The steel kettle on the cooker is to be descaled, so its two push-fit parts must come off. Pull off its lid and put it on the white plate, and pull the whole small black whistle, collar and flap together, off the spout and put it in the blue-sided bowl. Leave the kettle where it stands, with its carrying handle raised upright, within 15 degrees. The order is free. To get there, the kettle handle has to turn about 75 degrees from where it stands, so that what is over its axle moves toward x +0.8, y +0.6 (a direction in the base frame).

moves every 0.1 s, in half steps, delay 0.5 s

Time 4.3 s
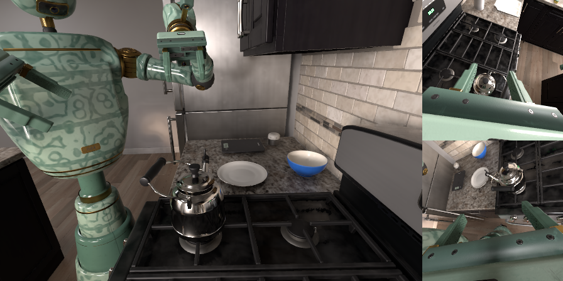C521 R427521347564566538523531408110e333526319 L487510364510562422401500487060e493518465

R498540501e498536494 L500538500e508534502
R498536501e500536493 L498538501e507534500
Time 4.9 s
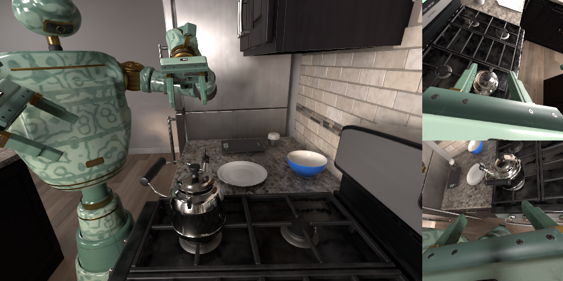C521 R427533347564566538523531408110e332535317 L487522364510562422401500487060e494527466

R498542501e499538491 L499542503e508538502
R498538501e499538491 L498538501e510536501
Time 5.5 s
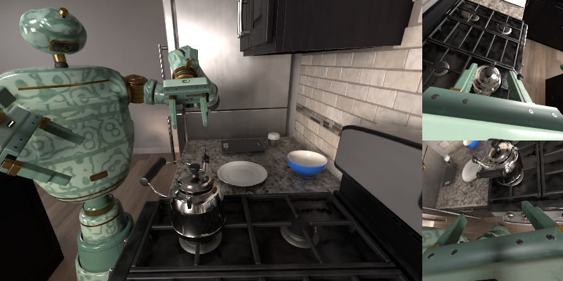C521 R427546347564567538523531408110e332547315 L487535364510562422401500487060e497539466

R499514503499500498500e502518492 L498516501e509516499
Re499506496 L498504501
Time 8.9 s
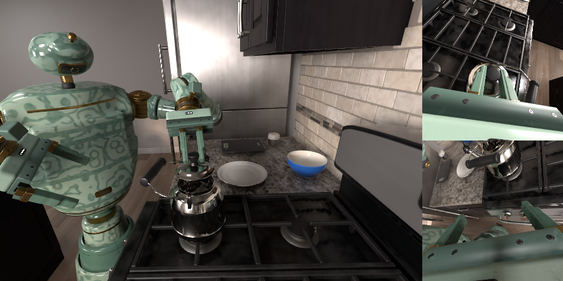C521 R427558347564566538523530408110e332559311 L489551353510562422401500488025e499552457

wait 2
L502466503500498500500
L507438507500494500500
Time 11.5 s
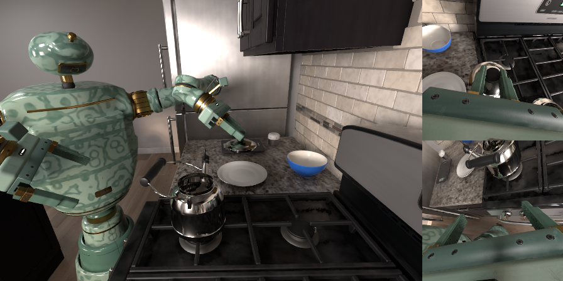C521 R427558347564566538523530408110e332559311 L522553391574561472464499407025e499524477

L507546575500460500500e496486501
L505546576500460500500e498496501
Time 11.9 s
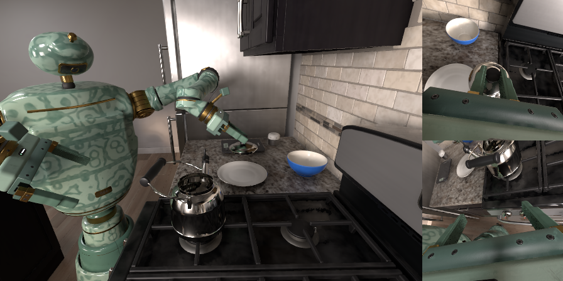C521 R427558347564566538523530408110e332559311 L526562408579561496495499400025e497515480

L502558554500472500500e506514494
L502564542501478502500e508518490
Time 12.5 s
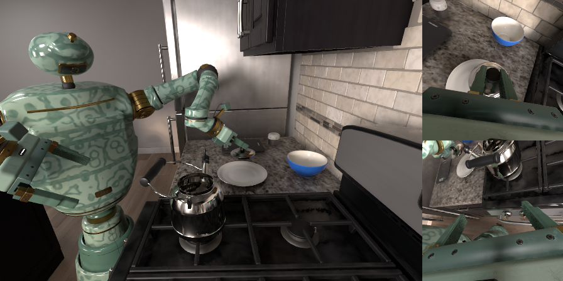C521 R427558347564566538523530408110e332559311 L529577428575561525533499406025e496514481

L498500501
hold
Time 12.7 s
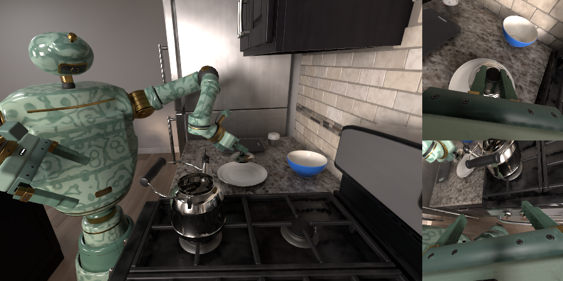C521 R427558347564566538523530408110e332559311 L529584433572561532541500409025e497516480

hold
L499508498500498500500
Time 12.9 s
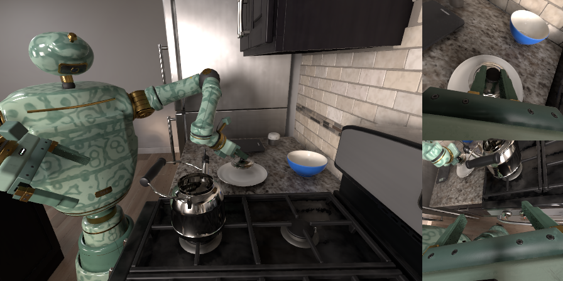C521 R427558347564566538523530408110e332559311 L529591434571561534544500410025e498519477

L498516497
L498522497500500500500
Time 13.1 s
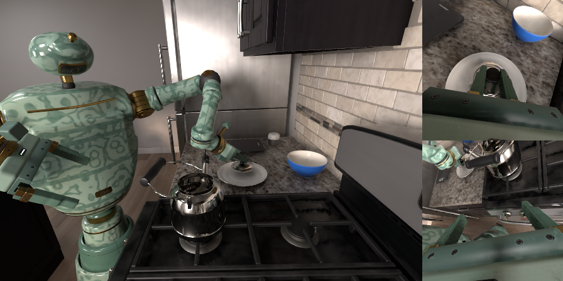C521 R427558347564566538523530408110e332559311 L529593435571561534543500410025e498520476

L499522496
L498520497
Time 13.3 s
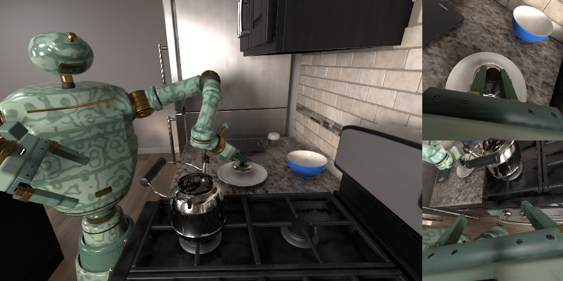C521 R427558347564566538523530408110e332559311 L529593435571562534543500410025e499520477

L498520497500500500525
L499512498
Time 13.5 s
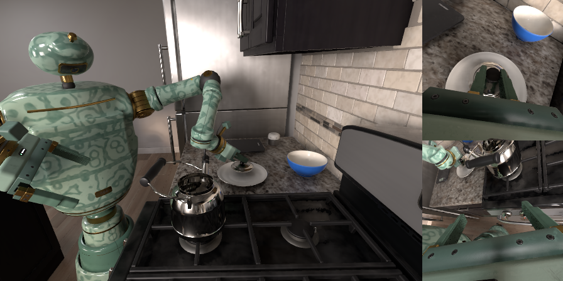C521 R427558347564566538523530408110e332559311 L529595435571562535544500410025e499521475

hold
hold
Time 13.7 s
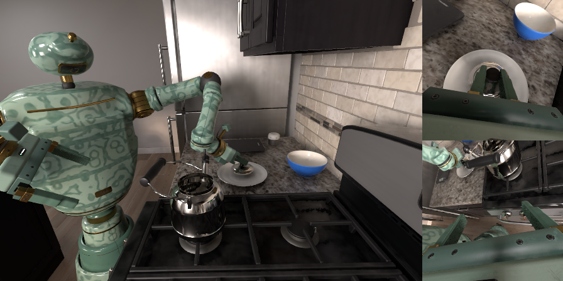C521 R427558347564566538523530408110e332559311 L529597434571562535544500410025e499522474

hold
hold
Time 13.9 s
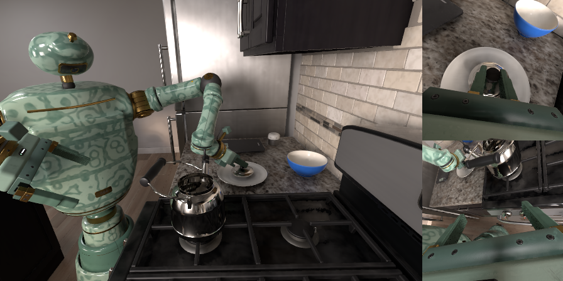C521 R427558347564566538523530408110e332559311 L529599434571562535544500410025e499523473

L486472493500502500500
L472444483497504499500
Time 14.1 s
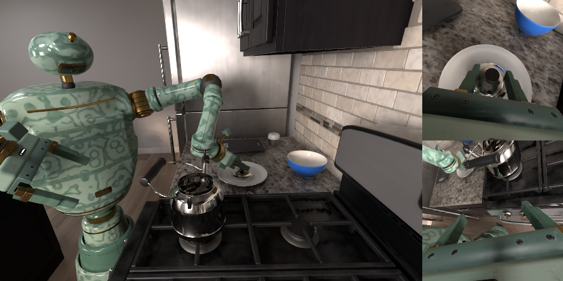C521 R427558347564566538523530408110e332559311 L529601433571561535544500410050e500523472

L462424472496506501500
L460420469496508501500
L460416462493512500500
L460414457492516498500e479442504
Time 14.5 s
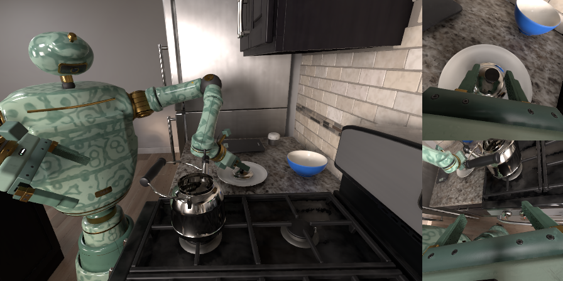C521 R427558347564566538523530408110e332559311 L529600433571562535544500410050e499522472

L456408452489520498500
L454410449489522498500
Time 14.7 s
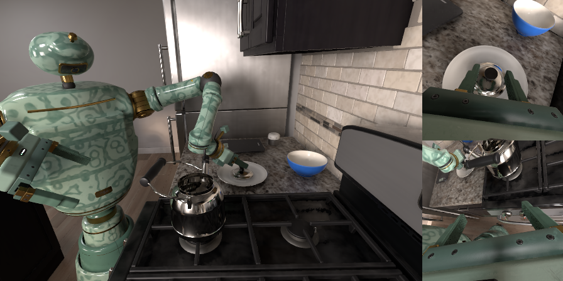C521 R427558347564566538523530408110e332559311 L526595432571562533543499410050e499520473

L453422447488522501500
L453436445488522501500
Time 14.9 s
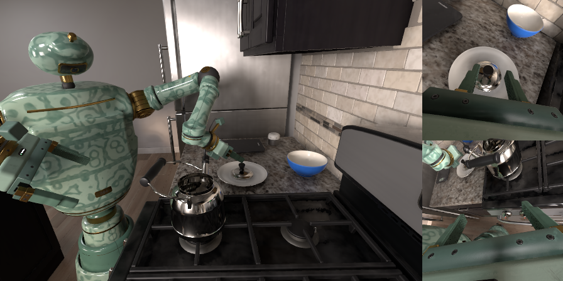C521 R427558347564566538523530408110e332559311 L521585428572563529539497408050e496512473

L449450438486526500500
L445466436484528498505
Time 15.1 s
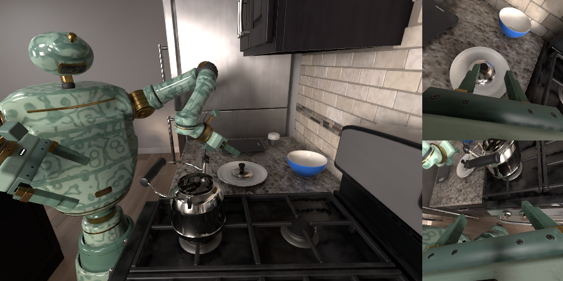C521 R427558347564566538523530408110e332559311 L518578424574563523534494406050e495509473

L438484433484530498500
L435500428484530498503
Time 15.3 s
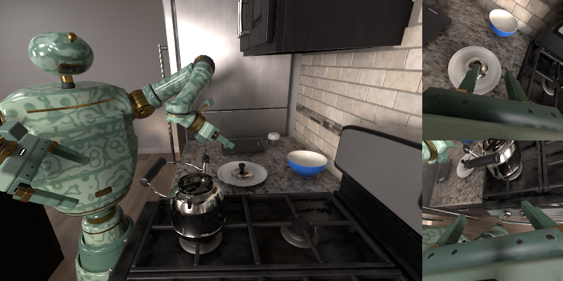C521 R427558347564566538523530408110e332559311 L511566418576563513525489404050e492502474

L432516423483532499500
L434526426483532499500
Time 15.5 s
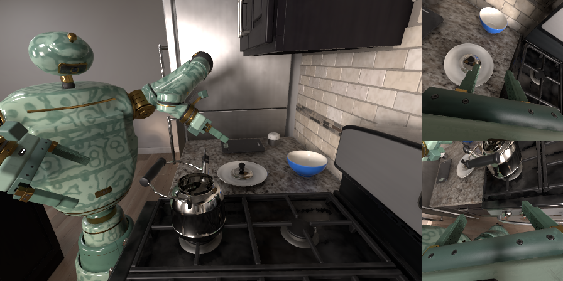C521 R427558347564566538523530408110e332559311 L507561413576564506519486403050e491501474

L457520454488522501500
L483510482
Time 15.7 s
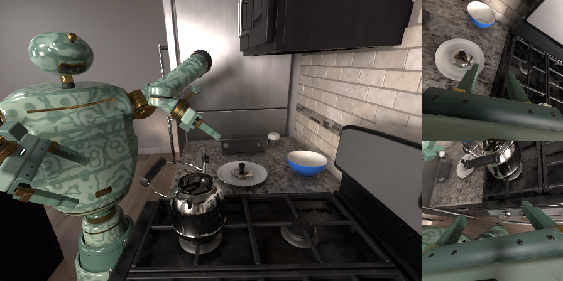C521 R427558347564566538523530408110e332559311 L500557405577564492506479402055e490499470

hold
L500500500
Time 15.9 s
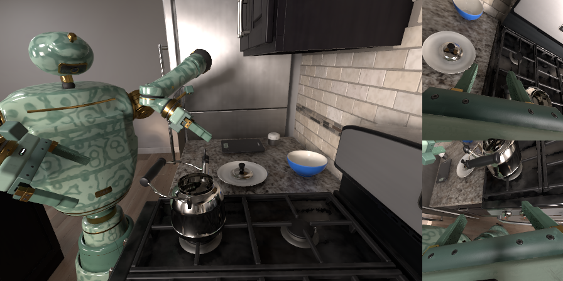C521 R427558347564566538523530408110e332559311 L495557400576563483499475403058e490500467

L502500499
L511510495
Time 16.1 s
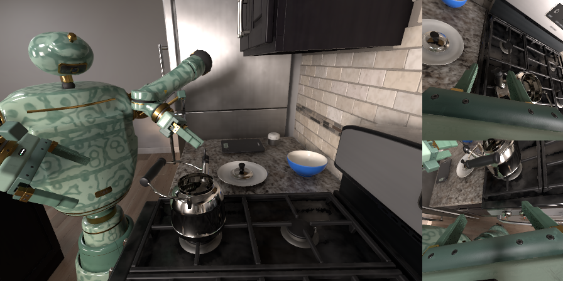C521 R427558347564566538523530408110e332559311 L486560390573561468486469406058e491502460

L523520492
L528524488
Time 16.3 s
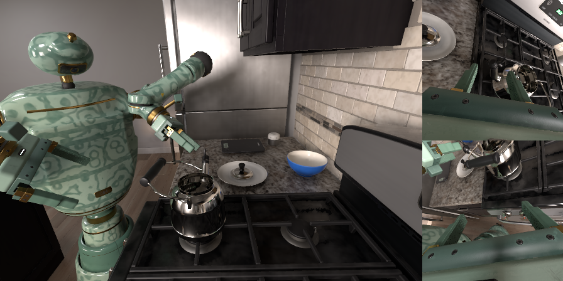C521 R427558347564566538523530408110e332559311 L485561390572561466484468407058e491502459

L528526488
L526526488
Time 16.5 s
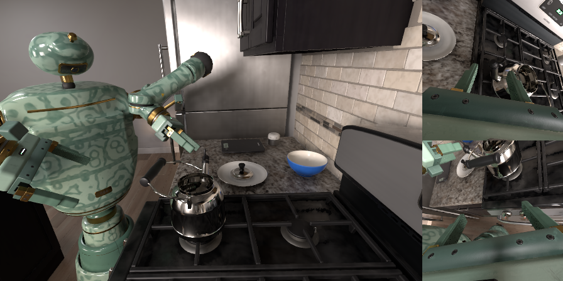C521 R427558347564566538523530408110e332559311 L485561390572561466484467407058e491502459

L526522488e506514498
L517514493
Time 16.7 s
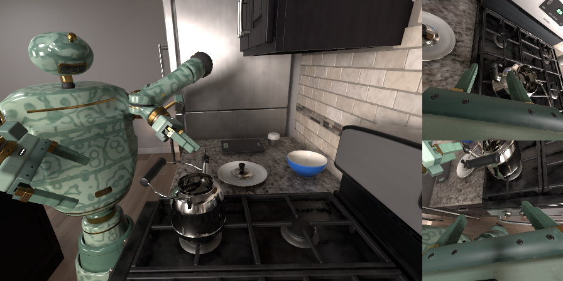C521 R427558347564566538523530408110e332559311 L487562389572561466484467407058e492504459

hold
hold
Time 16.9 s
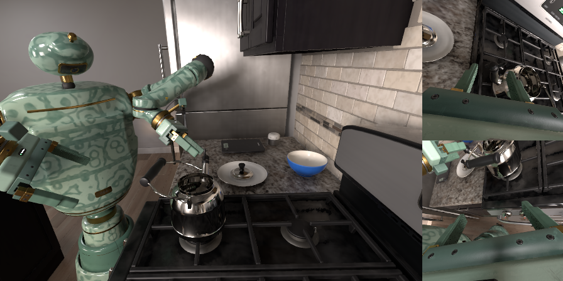C521 R427558347564566538523530408110e332559311 L490565387572561466484467407058e493506459

L498498501500500500460
L498500501500500500460
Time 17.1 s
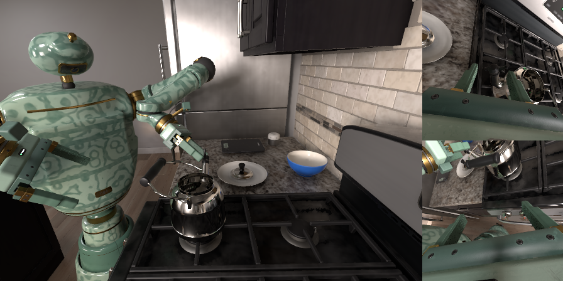C521 R427558347564566538523530408110e332559311 L492567386572561467484467407058e493508459

L499500503500500500460
L499500503500500500490
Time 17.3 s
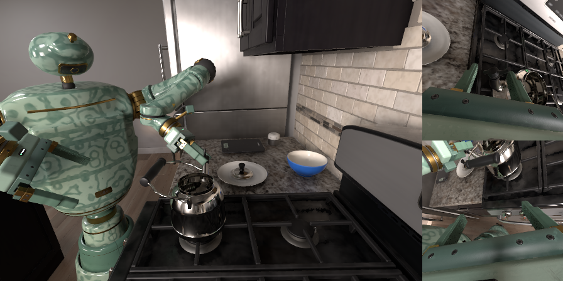C521 R427558347564566538523530408110e332559311 L494569385572561467484467407058e494508459

L499500503500500500490
L499494503500500500490
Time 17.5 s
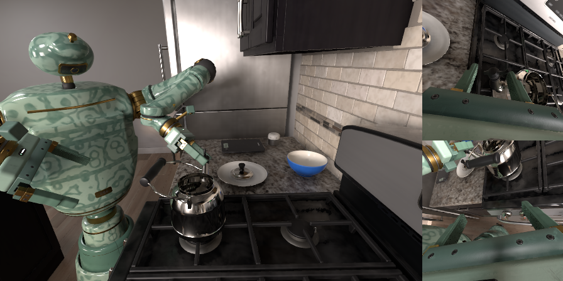C521 R427558347564566538523530408110e332559311 L494569385572561466484467407057e494508459

L501486504496500501500
L499482503482500502500
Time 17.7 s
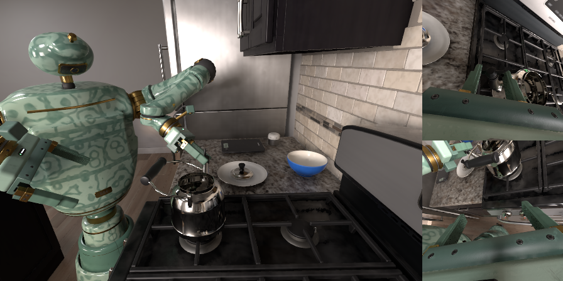C521 R427558347564566538523530408110e332559311 L494569385572561466484467407042e494508459

L499488503472500504500e504500531
L500488500472500504500e497486528
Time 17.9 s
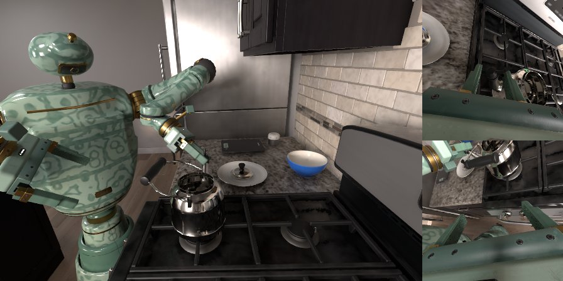C521 R427558347564566538523530408110e332559311 L494569385572561466484467407042e494508459

L498484501478500503500e491476523
L498480504488500503500e492482520
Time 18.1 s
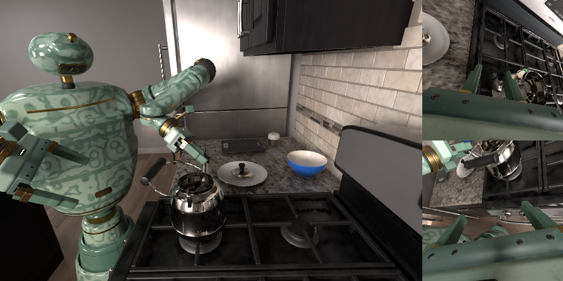C521 R427558347564566538523531408110e332559311 L494568385572561466484468407042e494508460

L501476504
L501484504500500500500
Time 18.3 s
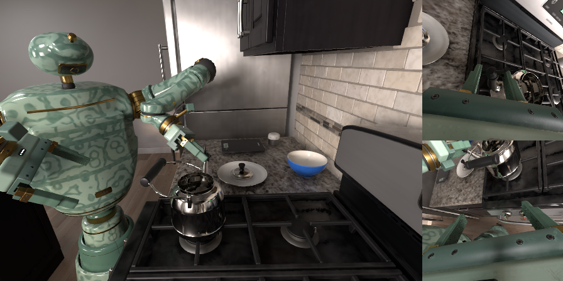C521 R427558347564566538523530408110e332559311 L494566385571559462484460409042e494509463

hold
hold
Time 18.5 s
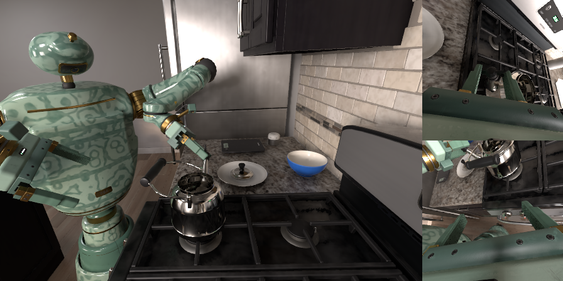C521 R427558347564566538523530408110e332559311 L495565385571557457485453413042e494507464

hold
L511484519503500501500
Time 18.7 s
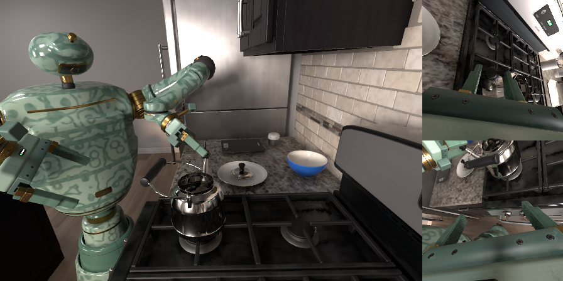C521 R427558347564566538523531408110e332559311 L494564386570555454486448416042e493505467

L528474539506500501500
L552488552509502503500
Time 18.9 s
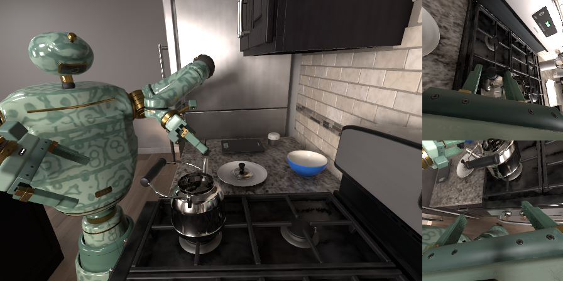C521 R427558347564566538523530408110e332559311 L494562386570555454486448416042e493505468

L571512556515504504500
L585526559518504505500e500542587
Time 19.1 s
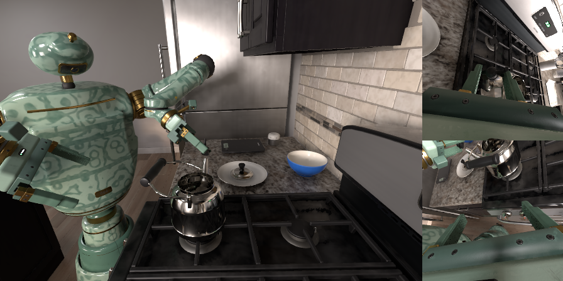C521 R427558347564566538523530408110e332559311 L494562386570555454486448416042e493504468

L587530558518502505500e497542574
L585530559519502507500e498554569
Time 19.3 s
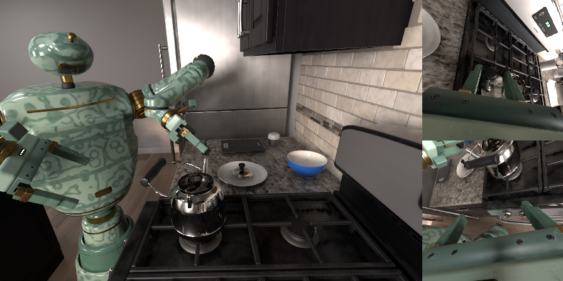C521 R427558347564566538523531408110e332559311 L495561387570555455486449415042e493504470

L585532559521502506500e499564560
L588532559519504504500e495554547
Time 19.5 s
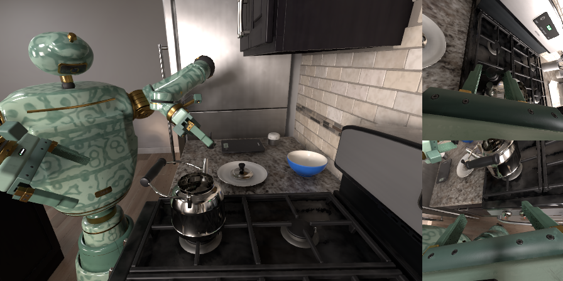C521 R427558347564566538523530408110e332559311 L500559392569557456485452414042e493506479

L589532558519504504500e494542538
L587530558519504504500e494532528
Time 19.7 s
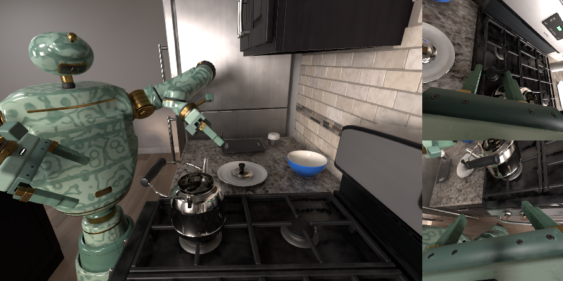C521 R427558347564566538523530408110e332559311 L512562399567562459485458410042e494513492

L585530559519502504500e496526519
L588530559519502504500
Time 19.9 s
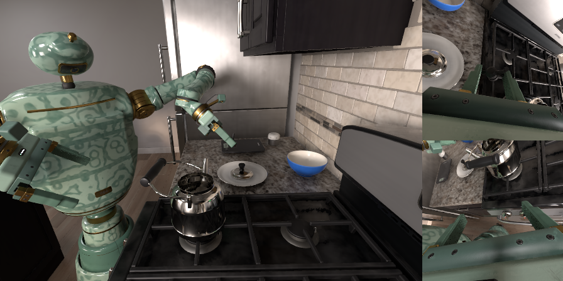C521 R427558347564566538523530408110e332559311 L518564404566565462485463409042e494517495

L588530559521504506500
L587528558519504504500
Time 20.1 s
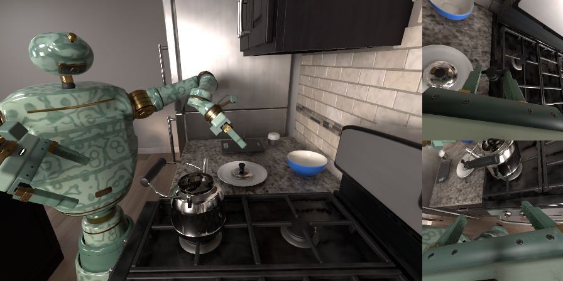C521 R427558347564566538523530408110e332559311 L530569411564570467484470406042e493525502

L584528554518502505500
L582528547517502503500
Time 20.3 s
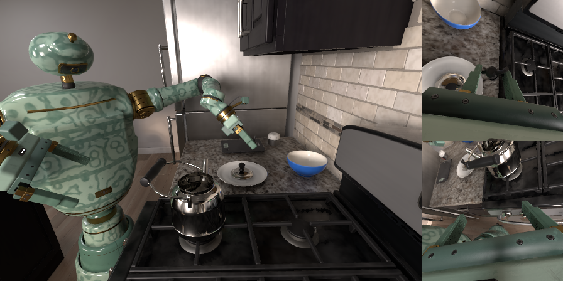C521 R427558347564566538523530408110e332559311 L537571415562572470483475405042e493526504

L580528538514502503500
L575528527511502502500
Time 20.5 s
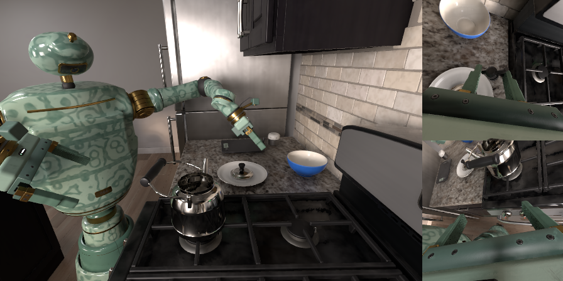C521 R427558347564566538523530408110e332559311 L549575423560576476482483403042e493529505

L570530516508502502500
L567530503
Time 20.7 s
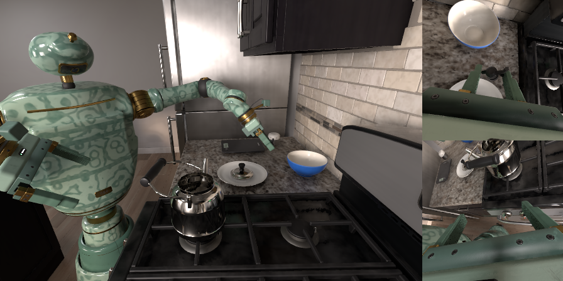C521 R427558347564566538523530408110e332559311 L558579429559578480481489402042e493529504

L560530496503500498500
L537518494
